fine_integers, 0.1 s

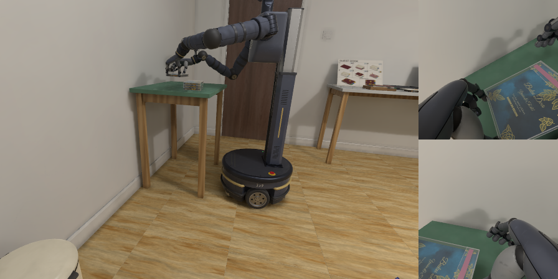R 637 -105 889, 42 42 -81, 90 -29 32, 79, tips 14 -1 124, 21 93 125, 4 94 125, -12 94 121, -27 94 108. L 624 64 876, 1 -20 -98, -99 13 -3, 44, tips 11 -7 124, 15 -88 125, 6 -44 75, -10 -40 66, -21 -39 60. Base. Camera 249 1516 956, 8 -94 -34, -99 -9 4
63666,-10532,88872,-22765,-18351,-9518,7891,1449,-54,12378,2101,9316,12544,395,9356,12529,-1231,9379,12144,-2745,9364,10757,62420,6444,87561,19777,-22600,2360,4394,1121,-680,12375,1465,-8796,12500,647,-4354,7460,-991,-4049,6579,-2114,-3866,5974,0,0,0

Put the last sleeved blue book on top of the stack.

60299,-8557,88970,-22121,-18499,-9555,7825,3561,-26,12292,2100,9330,12575,392,9406,12538,-1233,9362,12145,-2766,9565,10680,58141,6719,87647,20113,-22167,2381,4068,1982,-878,12473,1762,-8491,12593,648,-4355,7471,-995,-4052,6597,-2089,-3892,5926,2,0,2
